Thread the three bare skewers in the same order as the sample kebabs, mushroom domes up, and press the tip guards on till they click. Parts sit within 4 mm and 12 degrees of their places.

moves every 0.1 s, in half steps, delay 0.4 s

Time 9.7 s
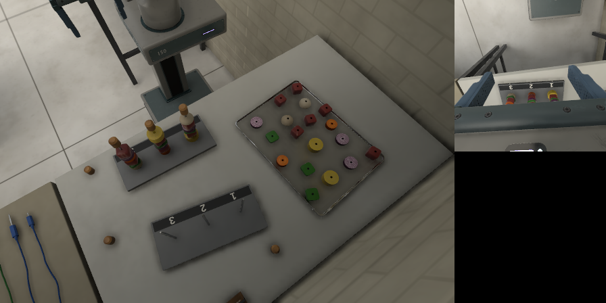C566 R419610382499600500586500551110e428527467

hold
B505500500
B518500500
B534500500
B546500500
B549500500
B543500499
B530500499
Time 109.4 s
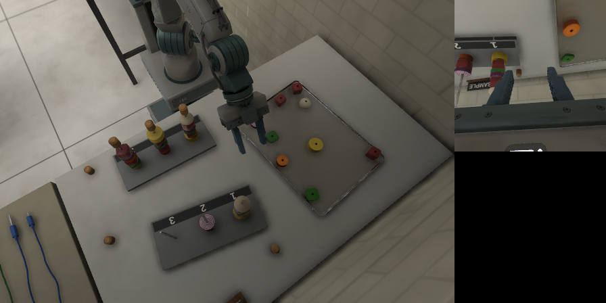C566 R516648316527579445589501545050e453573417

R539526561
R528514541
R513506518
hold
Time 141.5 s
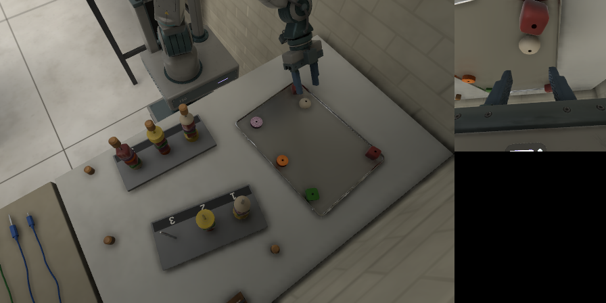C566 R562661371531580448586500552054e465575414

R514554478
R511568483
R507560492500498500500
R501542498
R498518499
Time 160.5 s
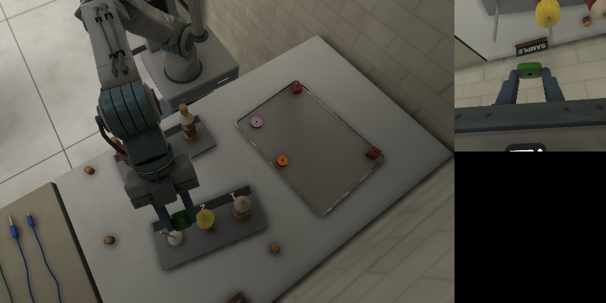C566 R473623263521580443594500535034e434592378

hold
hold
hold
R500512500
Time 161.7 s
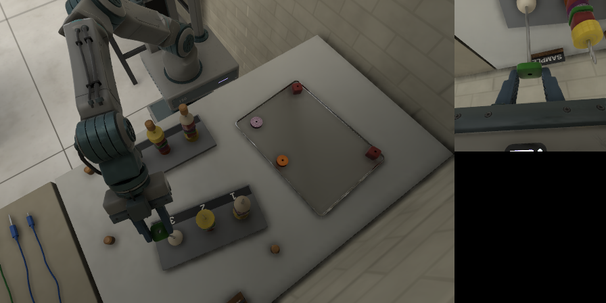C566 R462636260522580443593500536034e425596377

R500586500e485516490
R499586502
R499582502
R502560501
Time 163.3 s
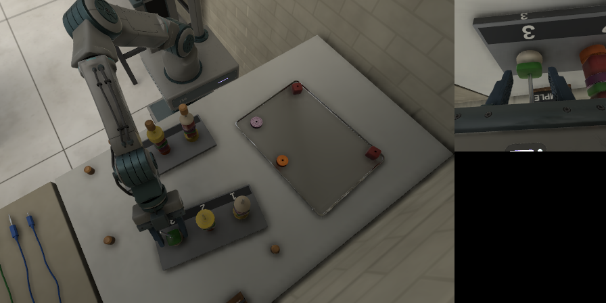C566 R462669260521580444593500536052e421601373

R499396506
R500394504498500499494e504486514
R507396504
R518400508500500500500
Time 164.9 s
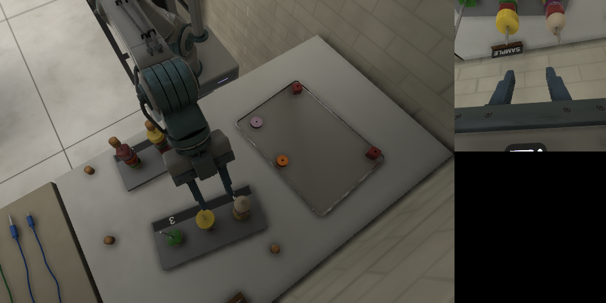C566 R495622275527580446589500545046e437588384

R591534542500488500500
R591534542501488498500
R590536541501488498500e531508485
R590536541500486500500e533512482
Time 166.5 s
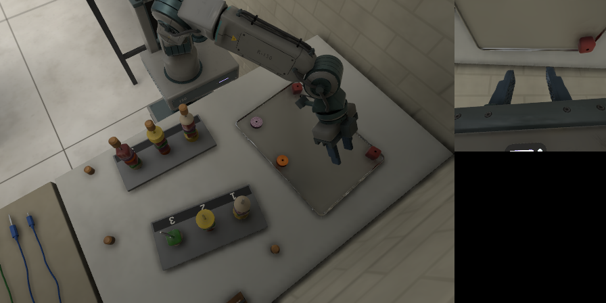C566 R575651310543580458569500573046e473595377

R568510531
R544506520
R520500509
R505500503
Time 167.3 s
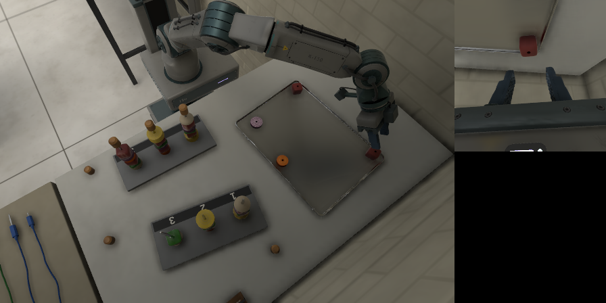C566 R606659324546580462563500578046e496608377

hold
R499500497
hold
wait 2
R508514493
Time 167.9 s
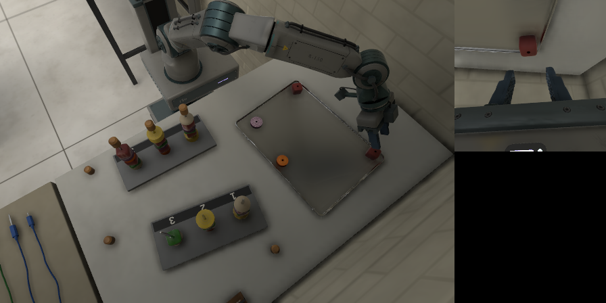C566 R606659324546580462563500578046e496608377

R515530485
R519556483
R515568485
R509562491
R502542497
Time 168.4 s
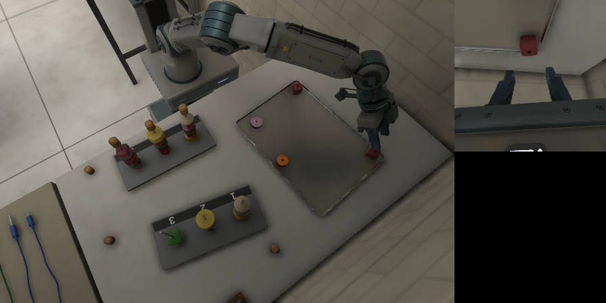C566 R606660323546580462563500578046e496609376

R499518502
hold
hold
R498500499500500500488
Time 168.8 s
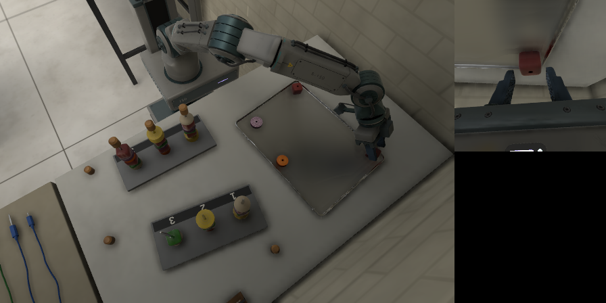C566 R610673320546580462563500578046e500615374

hold
hold
hold
hold
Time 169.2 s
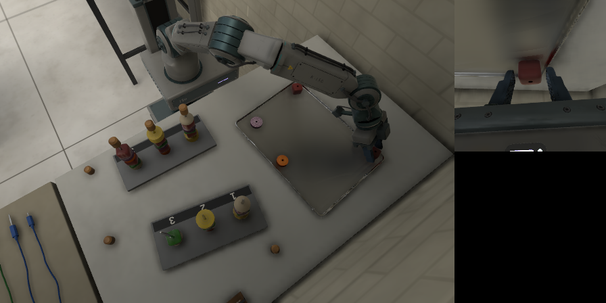C566 R609676320546580462563500578046e501615374

hold
R500498500500500500497
R500498500500500500496
R500500500
hold
R500492500
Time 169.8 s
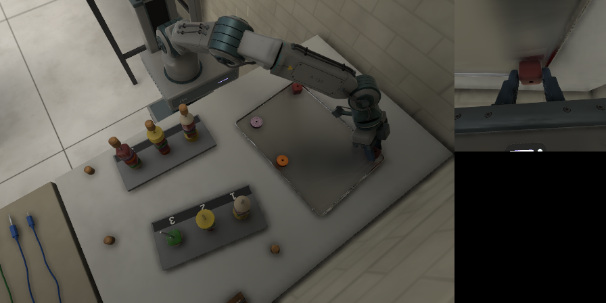C566 R609676320546580462563500578034e500615374

R500476500
R487456495e481486496
R460442485
R438438472
R425442470500502500500
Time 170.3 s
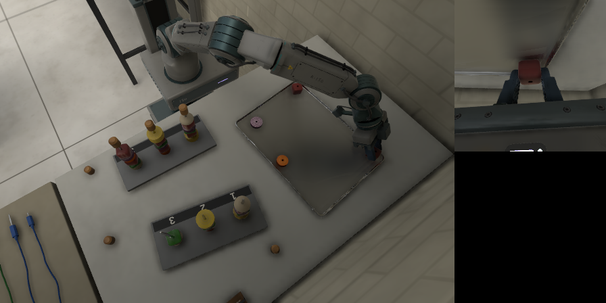C566 R609675320546580462563500578031e500615374

R418450466500504500500
R416452465500506500500
R415454464500508500500
R415456464500508500500e436470503
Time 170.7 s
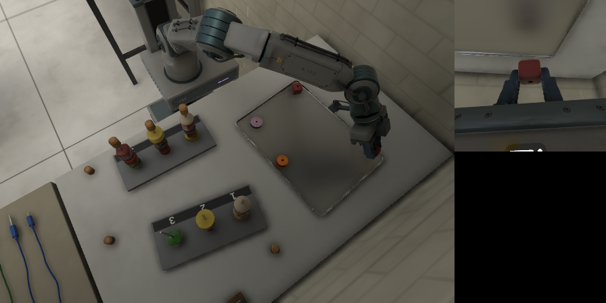C566 R602664317547580462563500578031e493609373

R413456463500510500500e439474503
R411460462502510501500
R412462465502510501500
R413462463500512500500
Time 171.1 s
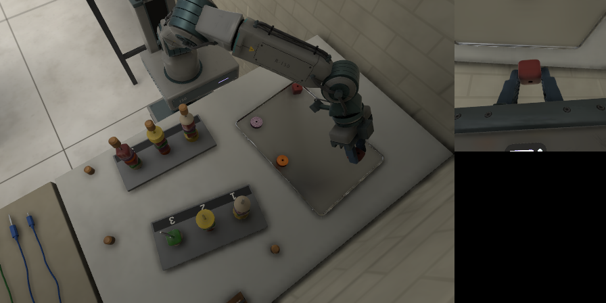C566 R582652308545580459567500574031e479600374

R411464462500512500500
R411464462500512500500
R409466461500512500500e455486511
R411468462500512500500e456490510
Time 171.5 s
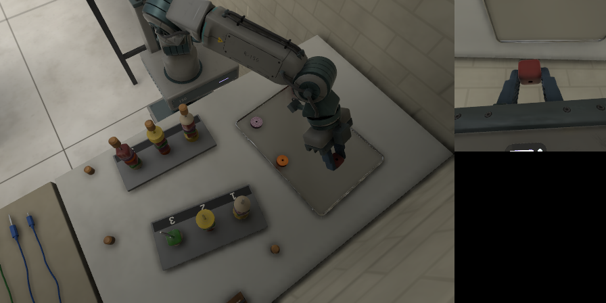C566 R562643301542580457572500569031e466595376

R409470461500512500500e460490510
R409470461499512502500e463492509
R409472461500514500500
R408474460500514500500
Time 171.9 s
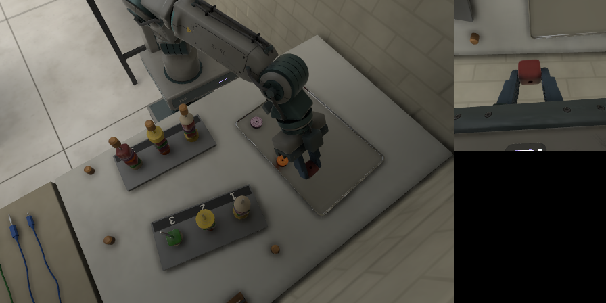C566 R543636293538580453578500562031e456590379

R407478462500512500500
R407480462500512500500
R406482459500512500500
R406484459499510502500
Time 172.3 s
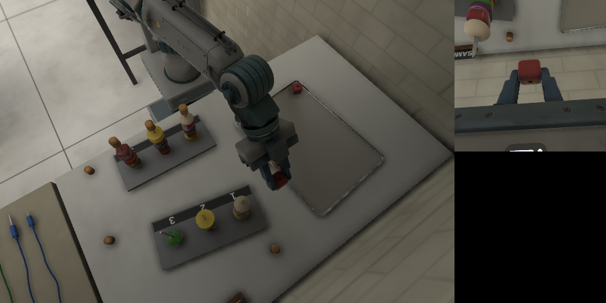C566 R523630284533580449584500554031e448589381

R406490459502510501500e466510490
R406494459500510500500e466514488
R406498459500510500500e467516489
R407500462500510500500e468516487
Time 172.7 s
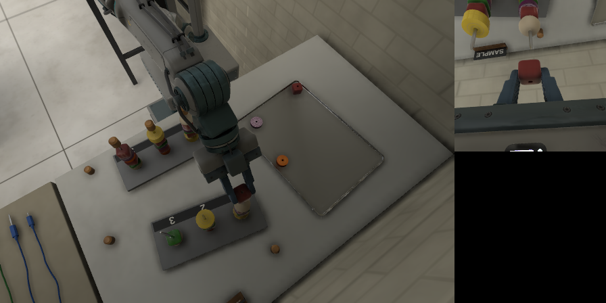C566 R503625276529580447588500547031e441588383

R408508460500508500500
R409516461500506500500
R426518468499504502500
R448514478
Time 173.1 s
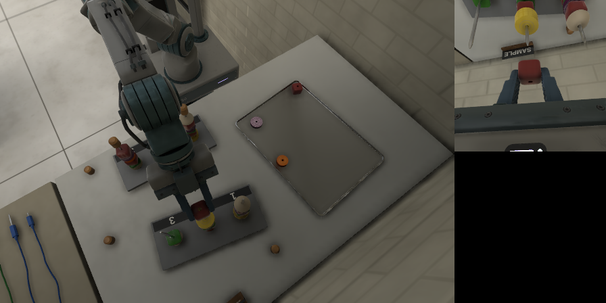C566 R482624268525580445591500540031e434591380

R470508488500502500500
hold
R498502499
hold
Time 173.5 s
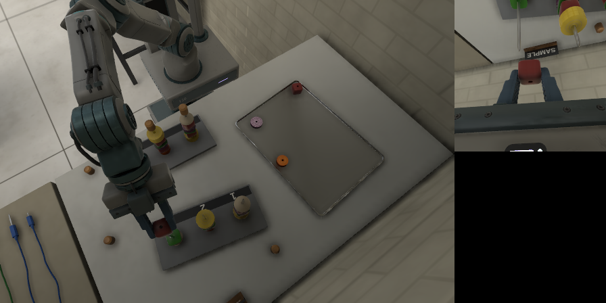C566 R464627260522580444593500537031e428595377

hold
hold
hold
R502500501
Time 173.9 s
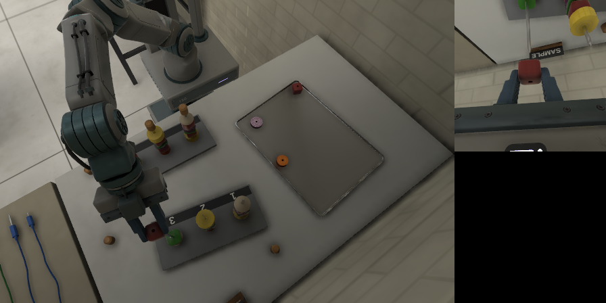C566 R462628259522580444593500536031e426596376

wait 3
R501512503
R500524504
R498526503
R499524502
R500522500
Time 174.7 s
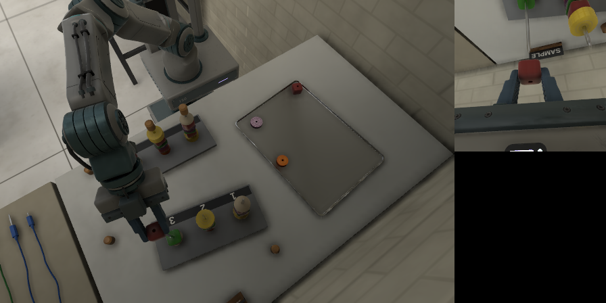C566 R462628259522580444593500536031e426596376

R500524500
R500540500
R500560500
R500576500e482512495
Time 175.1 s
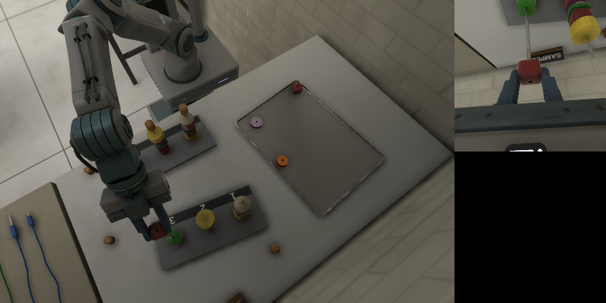C566 R462634260522580444593500536031e425595377

R500582500
R500584500
R500580500
R500560500
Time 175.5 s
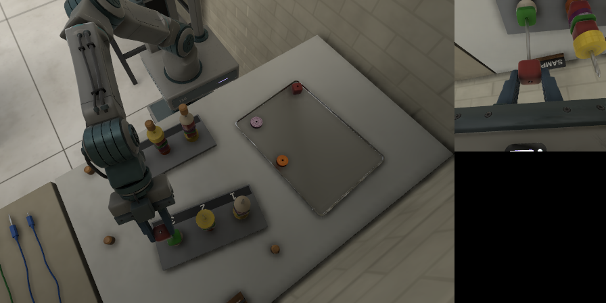C566 R462642260522580444593500536031e424596377

R499538502500500500517
R499516502
R500506500
hold
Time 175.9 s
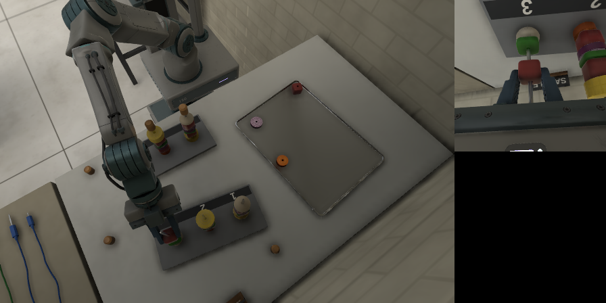C566 R462660260522580444593500536031e421599375

hold
hold
R499482502
R499460502
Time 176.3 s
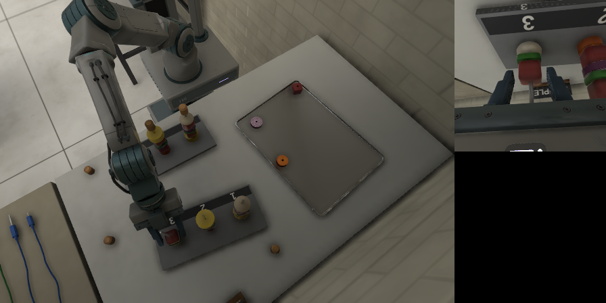C566 R462666260522580444593500536048e421600374

R498432503
R498410503
R500398504e507486513
R503394504500500500497e511488509
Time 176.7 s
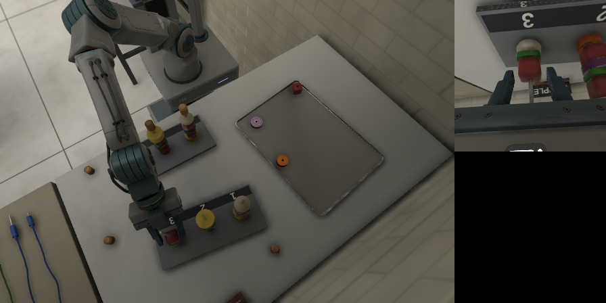C566 R462663260522580444593500536048e421599375

R510396508500502500500e520486509
R523400515500504500500e530480512
R542416532500508500500e537472523
R560440545500512500500e540464536
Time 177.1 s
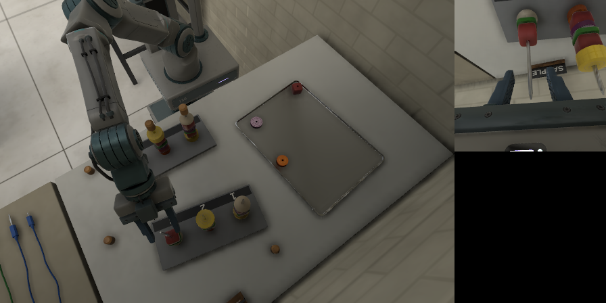C566 R462644261522580444593500536048e422596378

R574474557500514500500
R579504560500514500500
R579526560500514500500
R577536559500516500500
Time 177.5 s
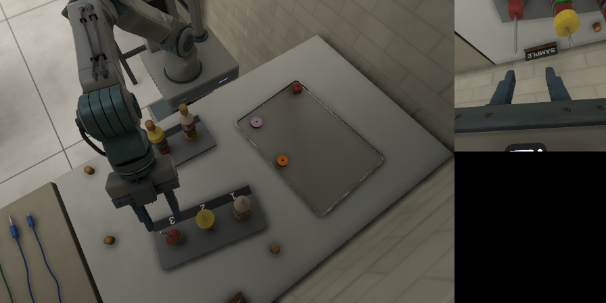C566 R468624266519580443595500532045e428592381

R574544560500516500500
R573550559500516500500
R572552556500518500500e538490519
R571554553500518500500
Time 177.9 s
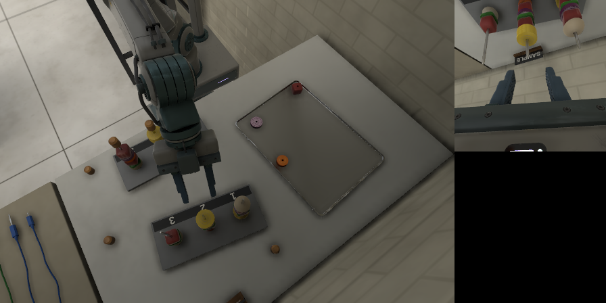C566 R483624277514580441597500523045e438583391

R570554555500518500500
R570554555500518500500
R570554555500516500500
R570556555501516498500
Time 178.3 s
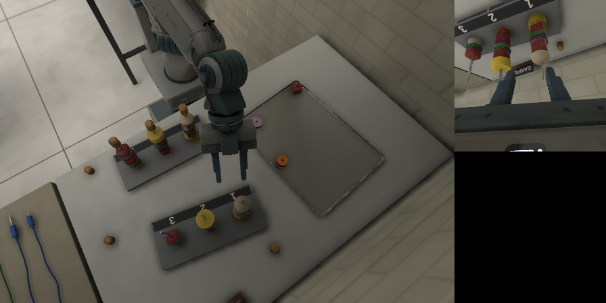C566 R502636290505580440600500509045e447579398

R572552556501514498500
R575550555500512500500
R575544555500512500500e545518477
R571536553500510500500e544520479
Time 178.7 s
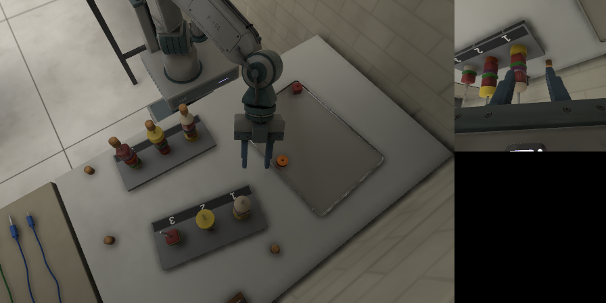C566 R517648302498580439600500496045e456579398

R555524542
R538512530500502500500
R517504514
hold
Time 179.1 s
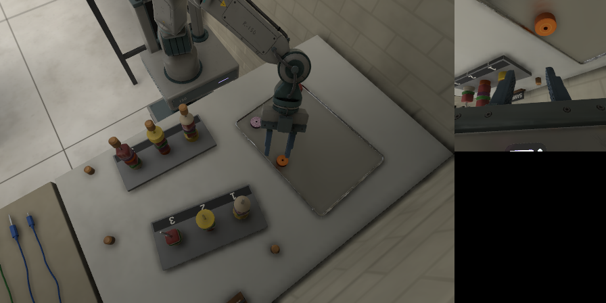C566 R533658314492580440599500487045e466582395

R500500500
hold
R501502498
R497512489
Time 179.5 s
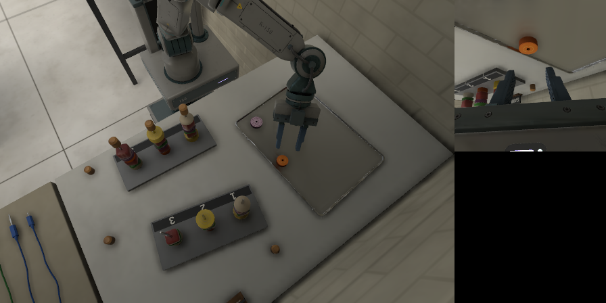C566 R540661319491580440599500485045e472584393

R496528479
R495554476
R496570482
R499562490
R497540496
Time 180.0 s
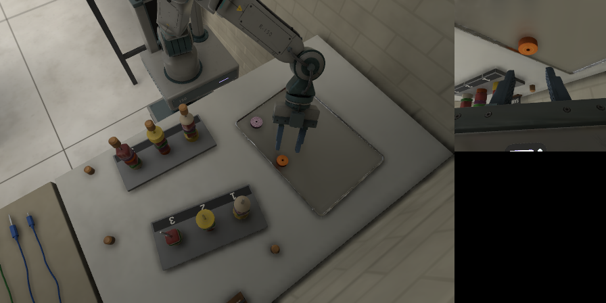C566 R540663318491580440599500485045e472585392

R498520499
R500506500
hold
R499498502500500500493
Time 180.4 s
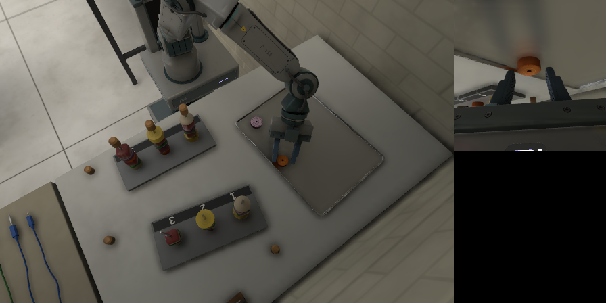C566 R539676315491580440599500485045e475588387

hold
R500500500
hold
hold
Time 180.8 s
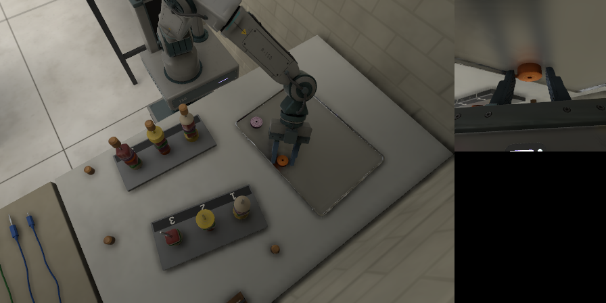C566 R539677315491580440599500485045e475589386

hold
R500500500500500500497
hold
R500500500500500500497
hold
R500492500
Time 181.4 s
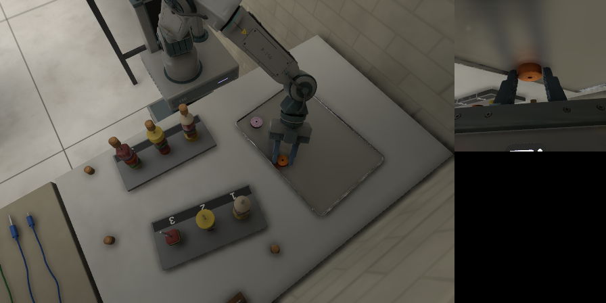C566 R539677315491580440599500485038e475589386

R500478500
R493454496e482490508
R480432487
R464424473500498500500
R451426464500494500500
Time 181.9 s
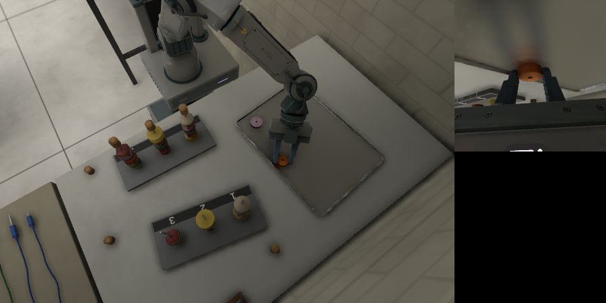C566 R539676315491580440599500485034e475589387

R442434456500490500500
R437440453500488500500
R435444452500486500500
R431446450500484500500e451488509
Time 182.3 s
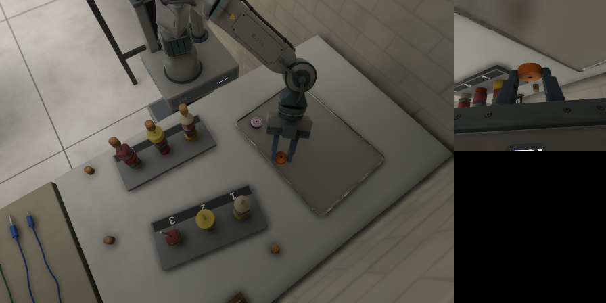C566 R534662311492580440599500486034e470585390

R430450449500484500500
R429454447500482500500
R431456448500482500500
R426460448500482500500
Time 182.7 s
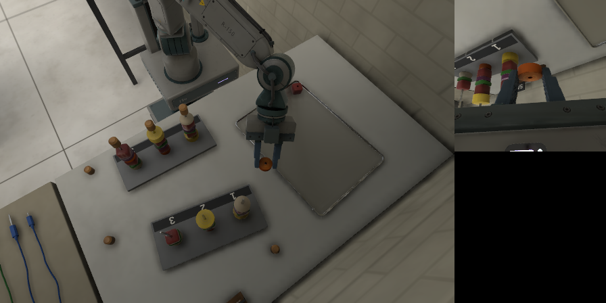C566 R520649301498580440600500496034e460581395

R427462446500480500500
R425466445500480500500e448516474
R424470444500482500500e447522468
R424472444500482500500e449526465
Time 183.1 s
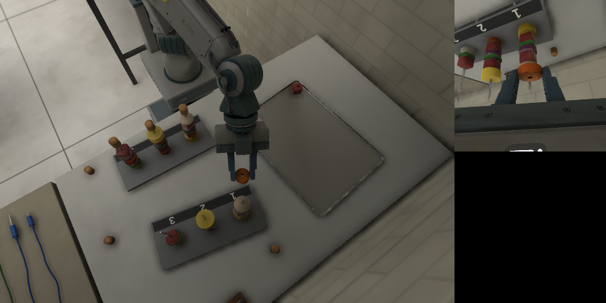C566 R504639290506580440600500509034e450580396

R425476442499484502500e453528460
R423484441499486502500
R422492443500486500500
R425498445500488500500
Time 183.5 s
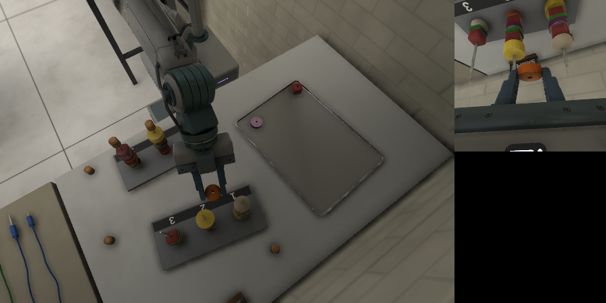C566 R488632278514580441597499523034e440583391

R435504452500492500500
R457508467
R476506482
hold
